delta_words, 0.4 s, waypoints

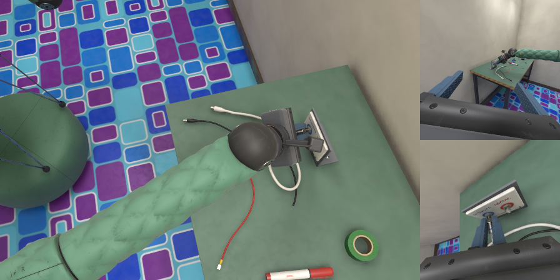R 201 669 317, 62 64 45, 20 42 -88, 11. L -244 480 756, 77 7 -63, -63 22 -75, 110. Base. Camera 731, 0 91 40, 100 0 0

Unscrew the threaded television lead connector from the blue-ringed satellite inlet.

R left 1 away 2 tipnear 35 ccw 1 tipright 8 close 3 L left 1 up 1 tipaway 0 B499500500
